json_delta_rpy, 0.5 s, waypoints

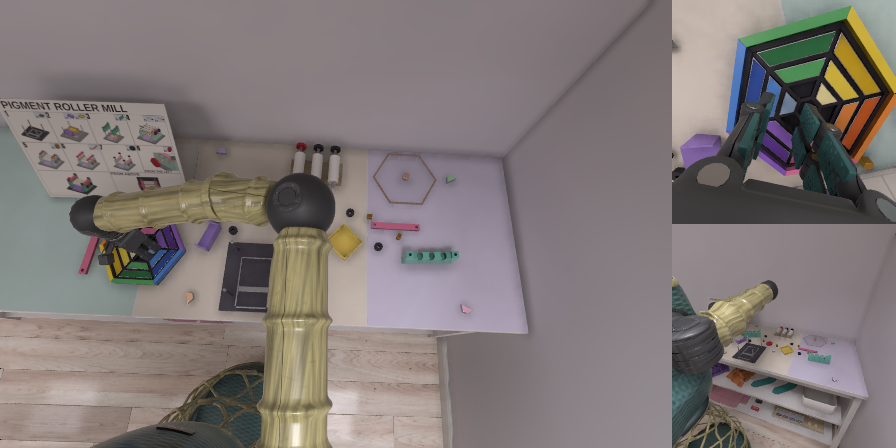R 548 309 66, 0 0 -100, 39 92 0, 32. Base. Camera 364 -211 1000, 36 2 -93, 18 -98 5

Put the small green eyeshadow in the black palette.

{"arm": {"position": {"x": 49.2, "y": -98.5, "z": 55.3}, "rotation": {"roll": 0.0, "pitch": 0.0, "yaw": 0.5}}}
